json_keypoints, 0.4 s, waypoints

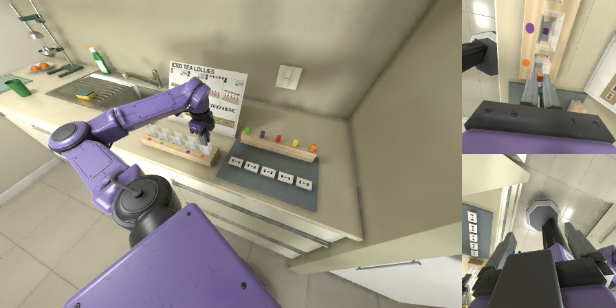R 327 -232 319, 0 0 -100, -57 -82 0, 94. L 338 457 109, 0 0 -100, 91 41 0, 11. Head 46 50. Camera 103 56 563, 44 47 -77, 72 -69 0
{"right": {"points": [327.5, -232.8, 439.3, 360.1, -185.6, 319.5, 294.9, -279.1, 319.2]}, "left": {"points": [338.0, 457.6, 228.7, 351.9, 463.5, 108.7, 323.9, 450.9, 108.7]}, "head": [0.809, 0.872]}

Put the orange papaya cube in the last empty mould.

{"right": {"points": [327.0, -232.6, 439.7, 359.8, -185.9, 319.7, 294.3, -279.2, 319.7]}, "left": {"points": [338.2, 457.6, 227.4, 351.8, 463.2, 107.4, 325.1, 451.1, 107.4]}}
